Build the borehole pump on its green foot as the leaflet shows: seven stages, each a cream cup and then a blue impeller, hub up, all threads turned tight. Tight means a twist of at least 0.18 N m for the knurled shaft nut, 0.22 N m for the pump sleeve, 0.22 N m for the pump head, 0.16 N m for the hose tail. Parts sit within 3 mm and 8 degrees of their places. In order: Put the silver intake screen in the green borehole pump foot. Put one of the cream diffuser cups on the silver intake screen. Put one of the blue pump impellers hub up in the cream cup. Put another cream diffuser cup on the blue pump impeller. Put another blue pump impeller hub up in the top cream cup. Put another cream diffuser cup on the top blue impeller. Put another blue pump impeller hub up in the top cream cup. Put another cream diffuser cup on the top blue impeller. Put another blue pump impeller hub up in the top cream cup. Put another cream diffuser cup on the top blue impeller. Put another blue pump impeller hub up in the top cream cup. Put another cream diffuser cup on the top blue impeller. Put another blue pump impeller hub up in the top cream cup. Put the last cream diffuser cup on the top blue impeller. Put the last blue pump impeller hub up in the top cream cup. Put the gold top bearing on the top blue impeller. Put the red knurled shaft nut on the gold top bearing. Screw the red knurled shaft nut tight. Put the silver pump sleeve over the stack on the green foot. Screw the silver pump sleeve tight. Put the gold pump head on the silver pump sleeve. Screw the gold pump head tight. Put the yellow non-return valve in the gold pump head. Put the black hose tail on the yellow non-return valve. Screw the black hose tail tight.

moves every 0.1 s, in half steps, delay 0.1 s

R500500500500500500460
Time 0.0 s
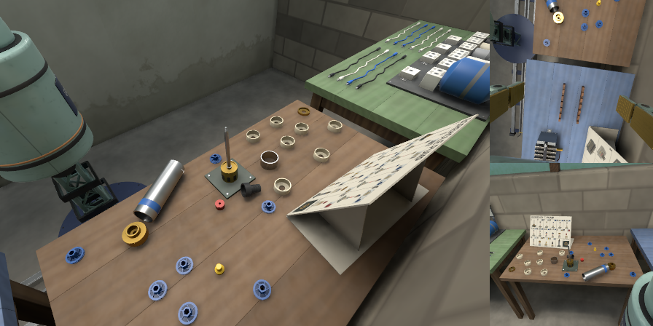C548 R388527243500600500567500425176e354368328

R515494515500502500460
R534486536500506500460
R555488558500510500460
R568498572500512500460
R573510578500512500460
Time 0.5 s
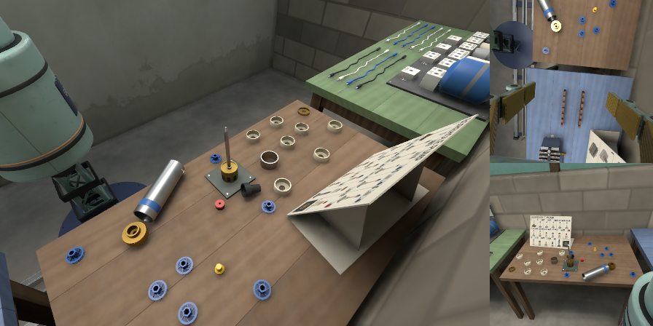C548 R397526252500600499562500422137e356366333

R574516580502510499460
R573520578503510498461
R572524576503512498500
R572528576503512496500
R572530576503512496500
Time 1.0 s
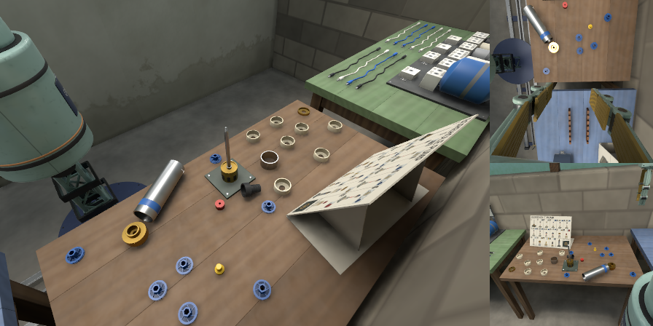C548 R419532276498600499552500415080e368365344

R572534576503512496500
R572536576504512495500
R569540574504512495500
R568542572503512496500
R570544573503512496500
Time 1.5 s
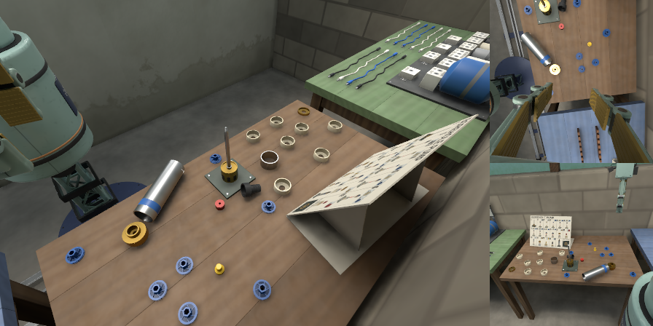C548 R436541294498600499542499409080e378367347

R569546574504512495500
R568550572504512495500
R567550570503512496500
R567552570503512496500
R566554569504512495500
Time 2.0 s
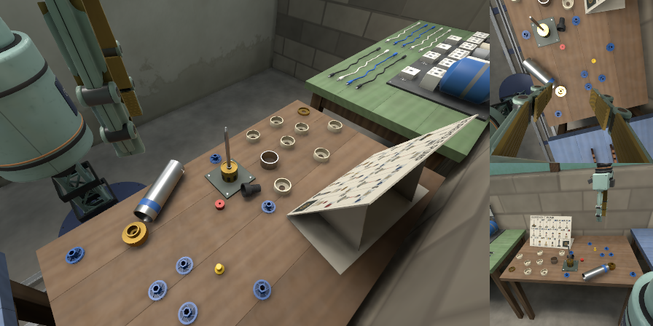C548 R455554314498600498531499405080e395373351

R563556568504512495500
R563558568503512496500
R565560567503512496500
R564562565503512496500
R562564566503512496500
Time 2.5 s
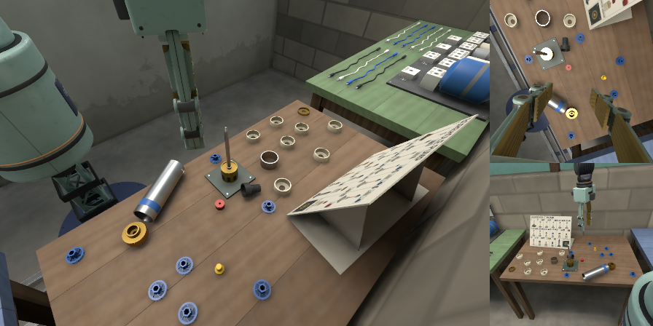C548 R474571334498600499519499402080e419385358

R562564566503512496500
R560566563503512496500
R559568561503512496500
R559570561502512495500
R559572561502512495500
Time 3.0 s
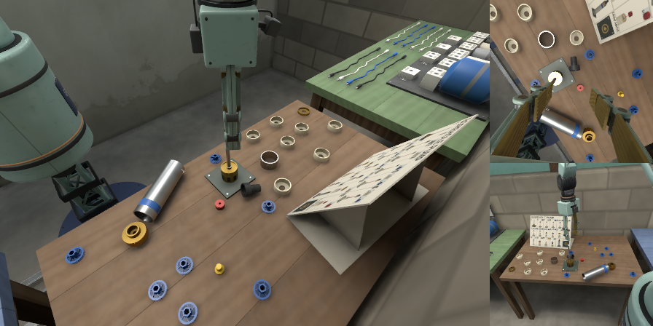C548 R489587350498600499508499400080e435396364

R556574560503512496500
R557576557503512496500
R554578557503512496500
R552582556502512495500
R549584551502512495500
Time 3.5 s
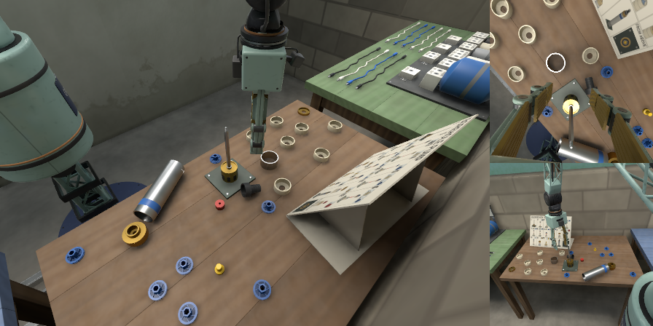C548 R504607366498600499496499400080e454414374

R548586549502512495500
R541582541503510496500
R531576531503508496500
R519552517502506495500
R508524507
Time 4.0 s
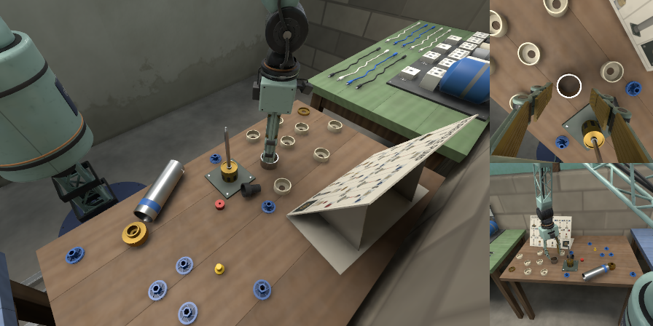C548 R514629377498600499486499401080e469434382

hold
hold
R499504498
R500516500
R501530502
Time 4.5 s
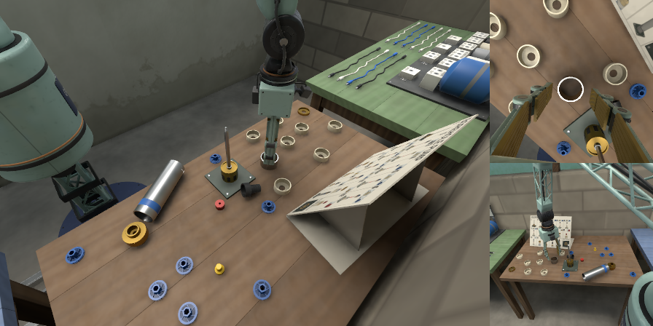C548 R515631378500600500486500401080e470437382

R501532502
R500524500
R500512500
hold
hold
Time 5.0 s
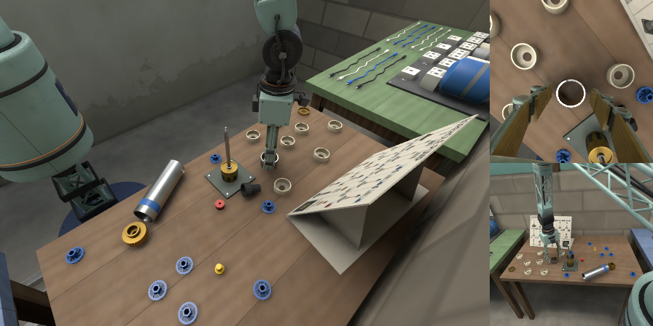C548 R515637378500600500486500401080e473442382

R500500500500500500470
hold
hold
hold
hold
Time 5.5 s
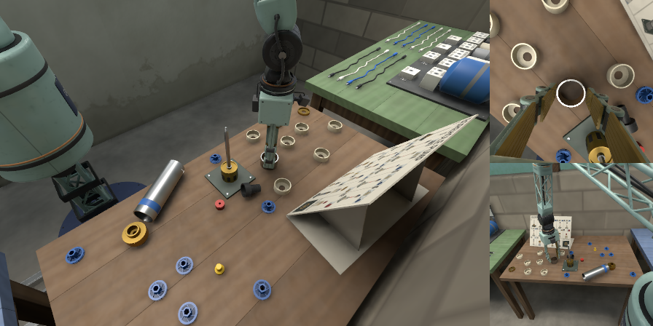C548 R515637378500600500486500401058e473442382

hold
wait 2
R499468498500500500490
R496436497500502500500
R488410495
R482406492501502502500
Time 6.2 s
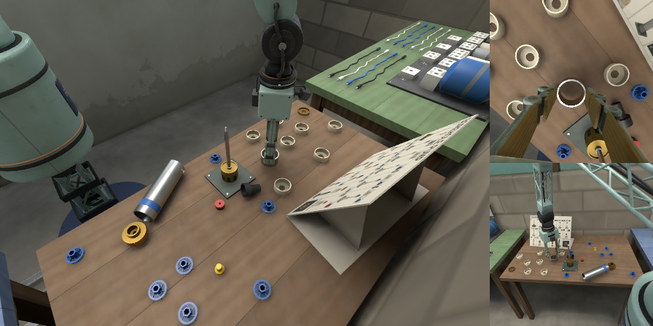C548 R514627377501600500485500401057e467432382

R472402486
R466404485499502503500
R462408482499504503500
R459408479500504504500
R454410475
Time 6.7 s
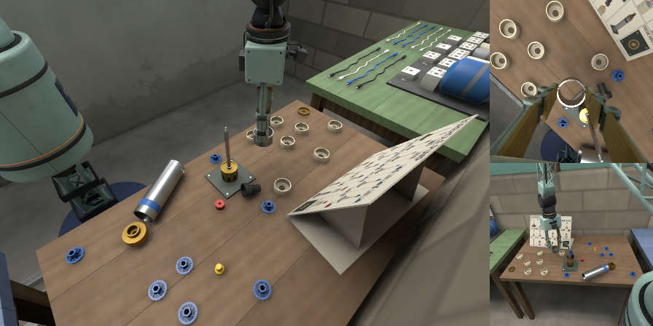C548 R506601374502600500483500402057e450409380

R450414475500502504500
R444420474
R438426471500502504500
R430444466500504504500
R429472464
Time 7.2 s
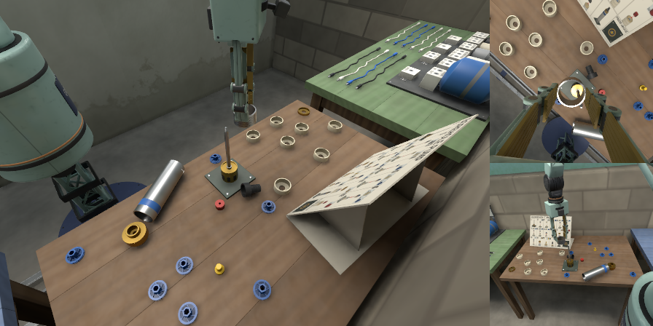C548 R491579366502600500481501402057e431390376

R451528474
R477580488
R496606497
R500604500498502501500
R500600500
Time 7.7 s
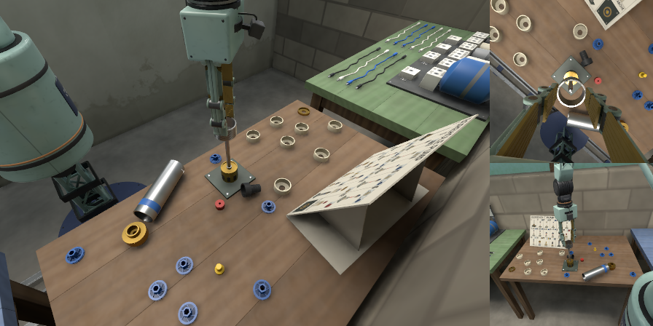C548 R482594362499600501479500402057e443402370

R500600500
R498588501
R499568498
R499538498
hold
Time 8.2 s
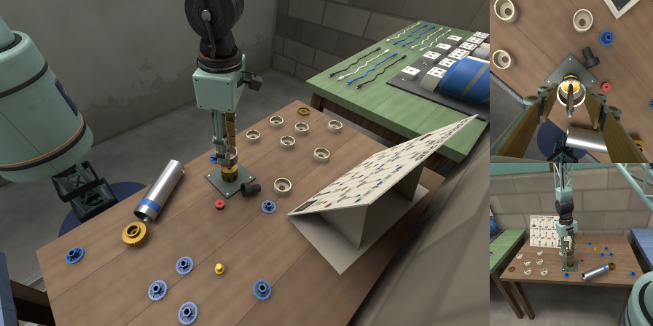C548 R482616362499600500479500402057e455417368

hold
hold
R499504503
R500508504
R502516503
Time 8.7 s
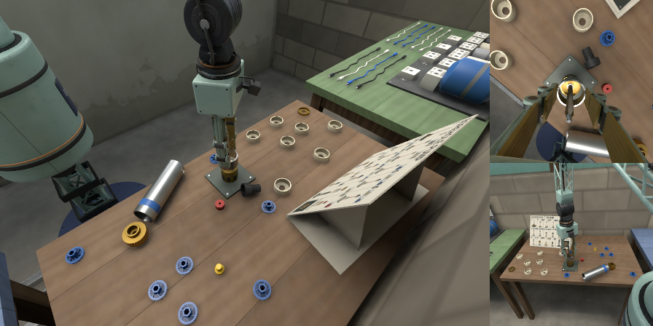C548 R482618362500600500479500402057e456419368

R501522502
R500522500
R499520498
R500528500
R500538500
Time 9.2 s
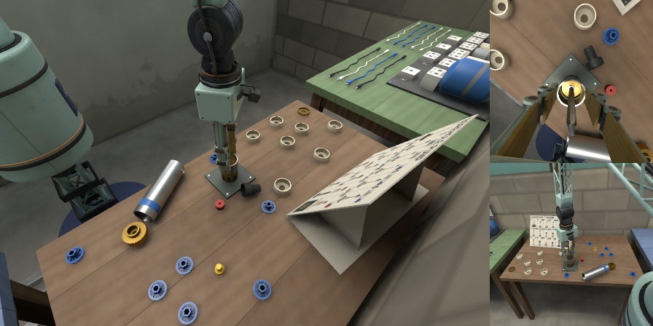C548 R482623362500600500479500402057e459423367

R500542500
R500540500
R500530500
R500524500
hold
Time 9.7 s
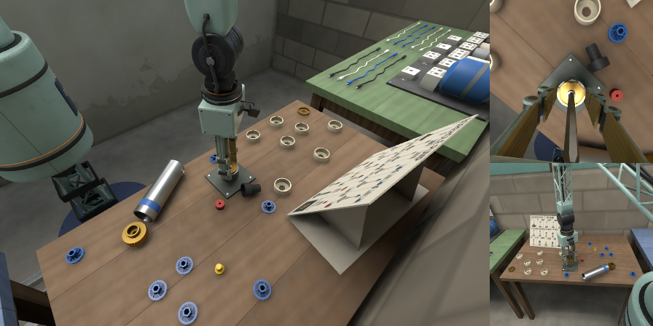C548 R482634362500600500479500402057e465433366

R498502501
hold
R500502500
R500502500500500500515
hold
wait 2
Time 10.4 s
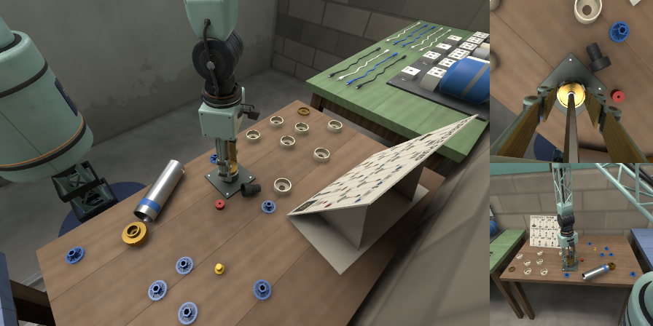C548 R482635362500600500479500402057e466433366

hold
hold
hold
hold
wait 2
R500470500
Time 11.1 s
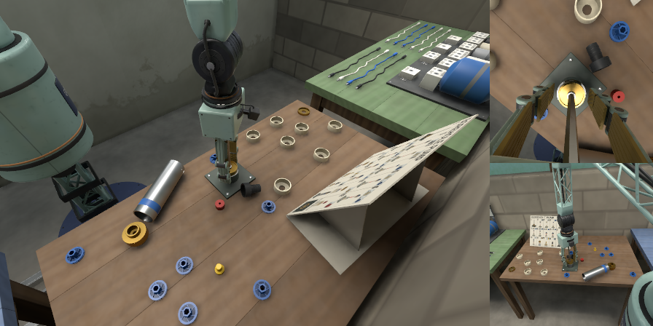C548 R482635362500600500479500402073e466434366

R503442498500500500497
R529434491
R559450483
R581472478
R591490474
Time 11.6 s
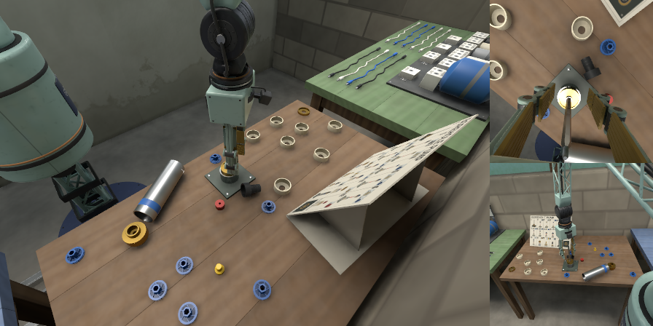C548 R493622359500600500479500402070e460424366

R597506473
R597514473
R593522473
R587534475
R562548484
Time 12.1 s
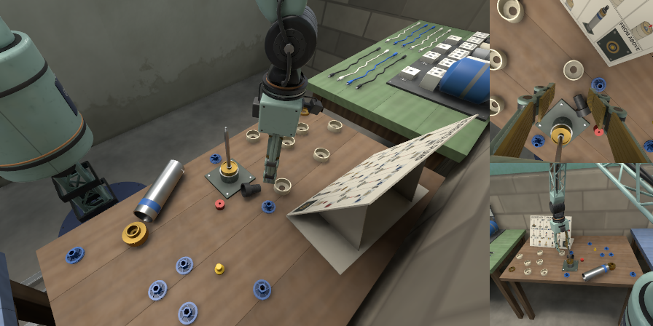C548 R518626352498600501479500402070e467437364

R536554491
R516536496
hold
hold
hold
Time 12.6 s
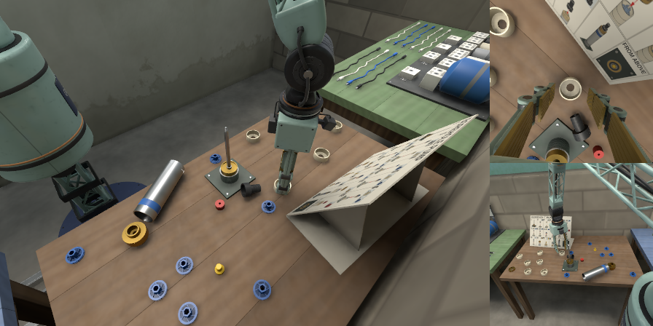C548 R523633351500600500479500402070e470444363

hold
R500502500
hold
hold
hold
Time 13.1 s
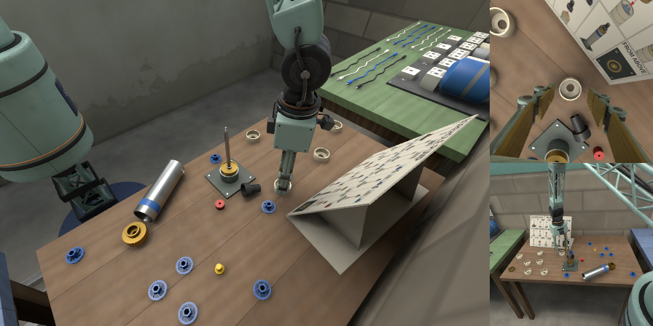C548 R523634351500600500479500402070e470444363

R501518502
R502536503
R502540503
R501526502
R501512502
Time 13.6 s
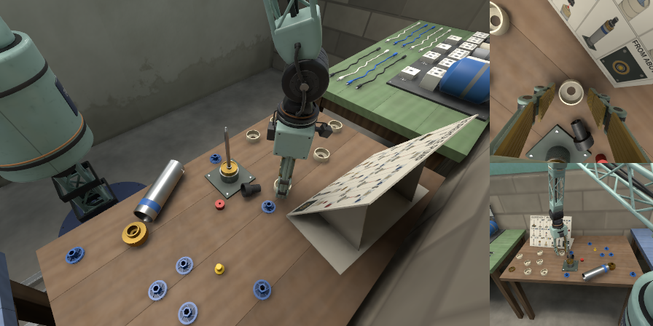C548 R523640351500600500479500402070e473449363

hold
hold
R500498500500500500473
hold
hold
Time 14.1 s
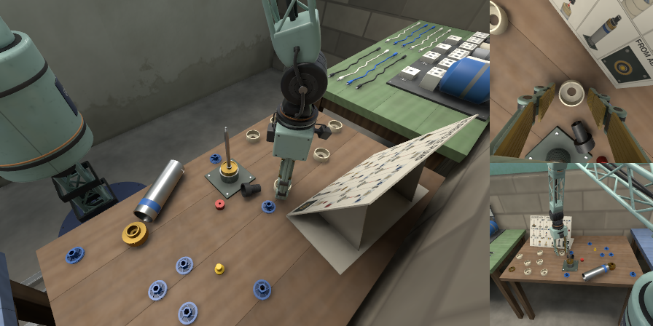C548 R523641352500600500479500402069e473450363

hold
hold
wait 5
R502500499
hold
hold
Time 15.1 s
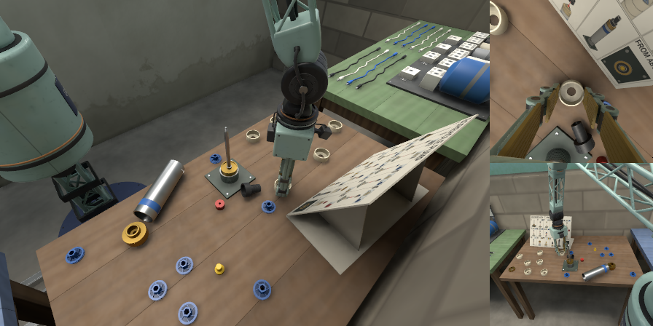C548 R523641351500600500479500402051e473450363

hold
R497470499
R496438500
R486412503
R476410506
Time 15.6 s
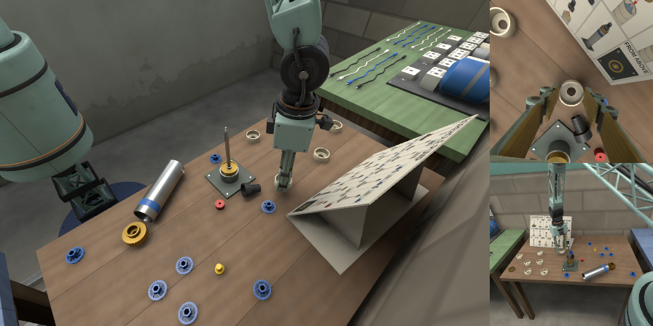C548 R522629352501600500479500402051e468440364

R466408510
R463408512
R458412512
R454414512
R450414514
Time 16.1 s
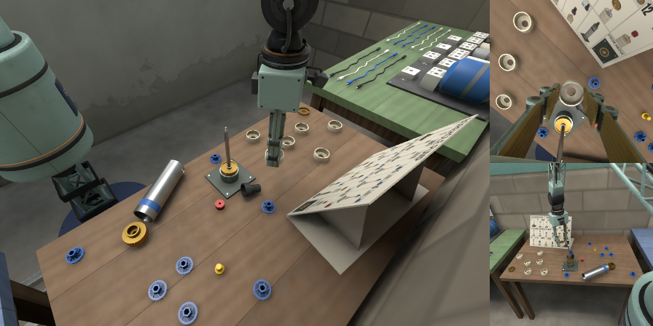C548 R513607354502600500479500402051e458421366

R446418514
R440424515
R435430518
R423444522
R417464523
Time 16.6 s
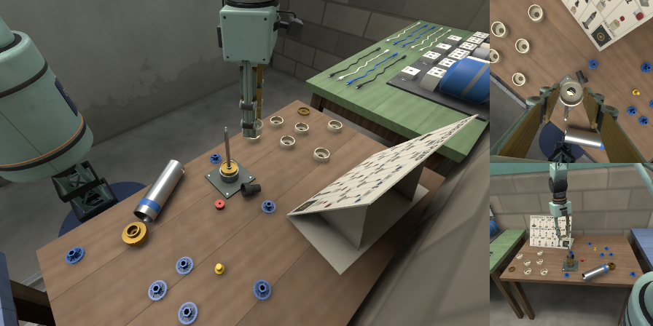C548 R495585359502600500479500402051e437397371

R424496520
R440520515
R468522509
hold
R497500499
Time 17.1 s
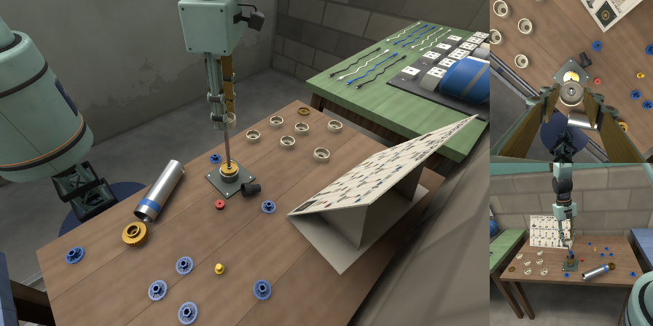C548 R482586363501600500479500402051e434393373

hold
hold
hold
R500504500
R498510501
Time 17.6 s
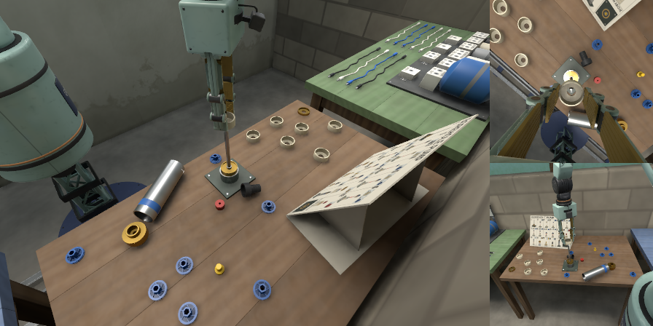C548 R482586362500600500479500402051e434394372

R498532501
R500556500
R502578499
R500586500
R500590500
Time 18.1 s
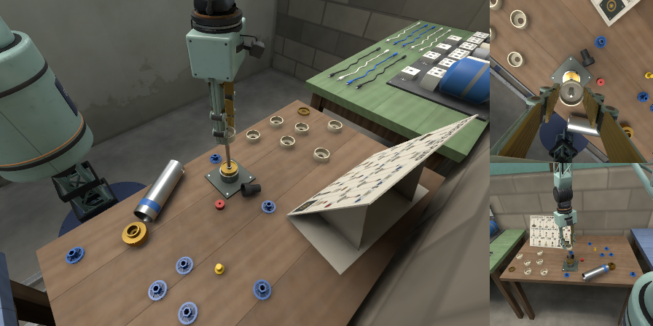C548 R482600362499600500479500402051e443402371

R500588500
R500586500
R498578501
R500556500
R500534500
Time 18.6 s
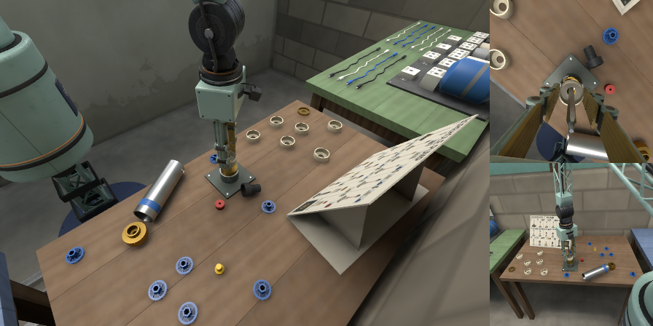C548 R482623363499600500479500402051e458421367

R500520500
R500518500
R500512500
hold
hold
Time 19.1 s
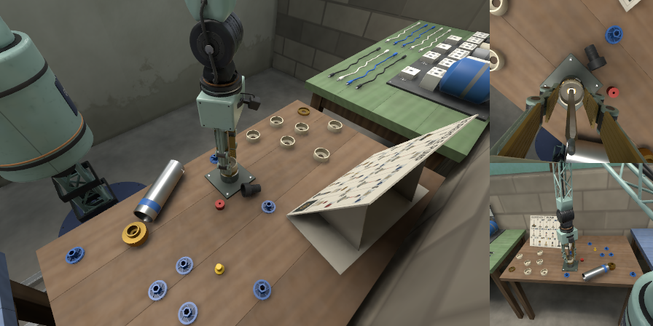C548 R482628362500600500479500402051e462427367

R500502500500500500514
hold
hold
hold
hold
R500500500
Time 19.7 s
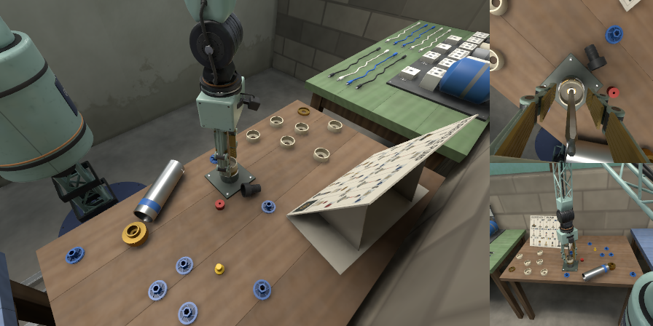C548 R482628362500600500479500402065e462427367

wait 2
R500468500
R500434500
R498408501
R500402500
R500398500
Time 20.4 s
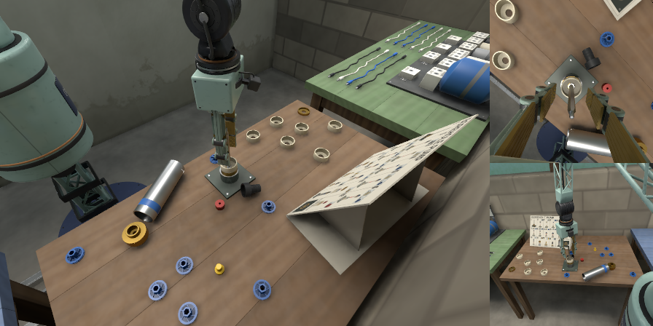C548 R482610362501600500479500402065e451412369

R498396501
R500398500501498502500
R496404505501496502469
R481432527499490503500
R467474552499482503500
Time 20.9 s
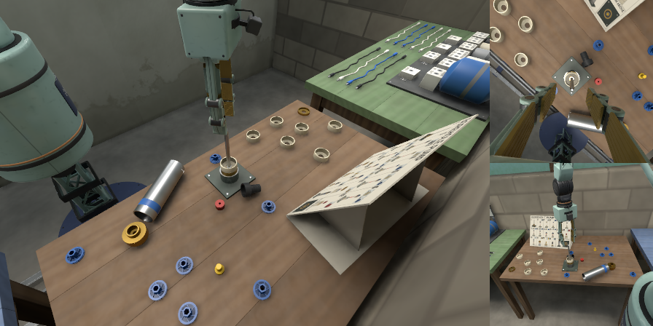C548 R481586363502600500481500402064e435395372

R462526560499480503500
R464566554501478502500
R471588546501478502500
R475594537501478502500
R480598530503478501500
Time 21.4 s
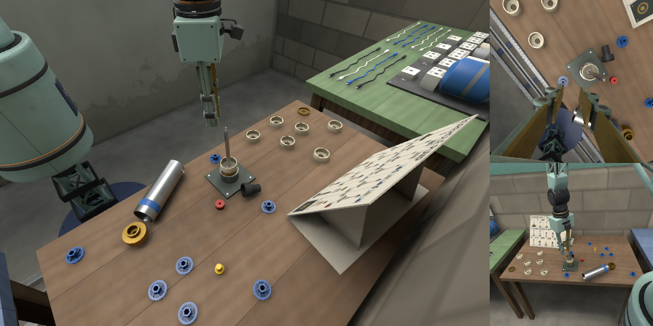C548 R471601379500600499503499400034e444402382

R485600522503480501500
R488598516502480499500
R492596511500480500500
R494586506499482498500
R497572504499486498500
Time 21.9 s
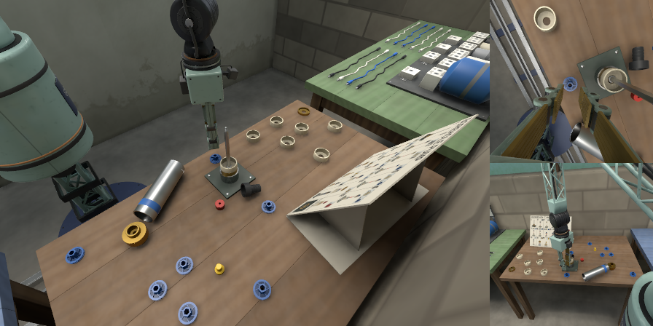C548 R469626382499600500521500402034e460421383

R499542503501492497500
hold
hold
hold
R500504500500508500500
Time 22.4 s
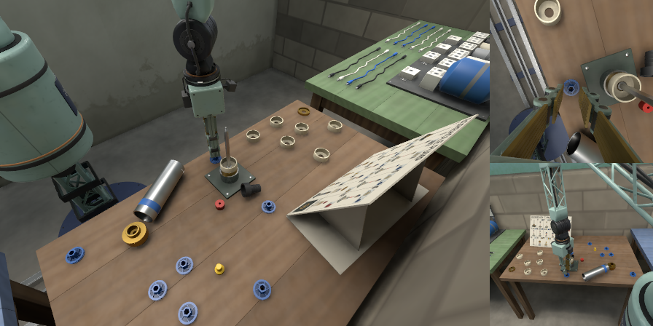C548 R468633383500600500526500403034e466430383

R500504500500516500500
R500504500500520500500
R500504500500522500500
R501506502500522500500
R503506501500522500500
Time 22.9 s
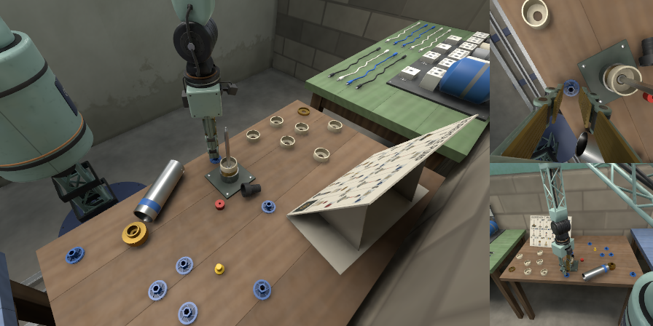C548 R468635383500600500507500400034e467432383

R502504499500520500500
R500504500500520500500
R501506502500522500500
R501506502500522500500
R500504500500520500500
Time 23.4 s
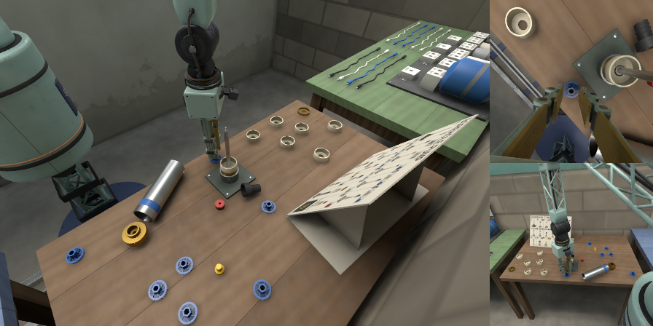C548 R469636383500600500489500401034e468433383

R499506498500520500500
R500516500500514500500
R500526500
R498518501
hold
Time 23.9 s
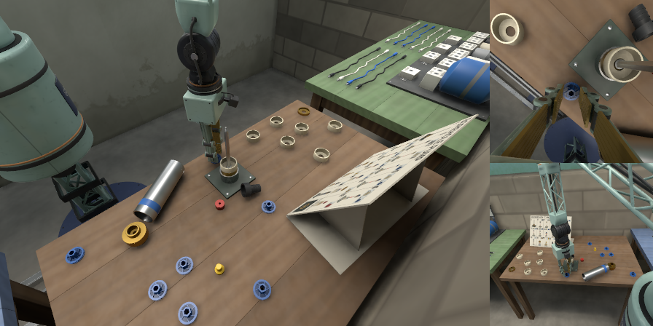C548 R469640383500600500477500403034e470437383

R500498500
R500502500500500500466
hold
hold
hold
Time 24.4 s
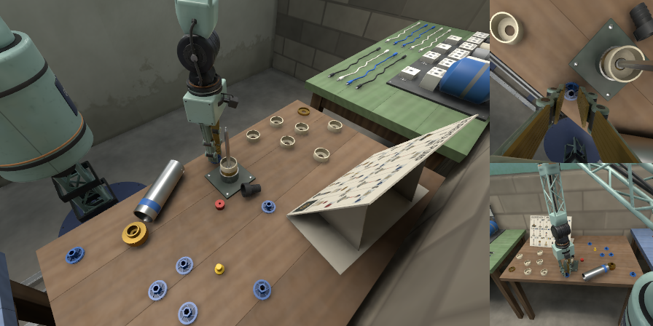C548 R469640383500600500477500403021e470437383

hold
hold
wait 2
R500468500
R500436500
R501410497500496500500
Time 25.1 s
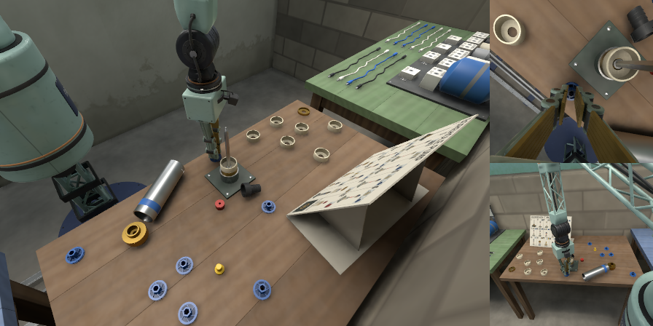C548 R469636383500600500477500403015e469435383

R504406495500490500500
R506402490499484503500
R511402483499480503500
R516404475499478503500
R520404470499478503500
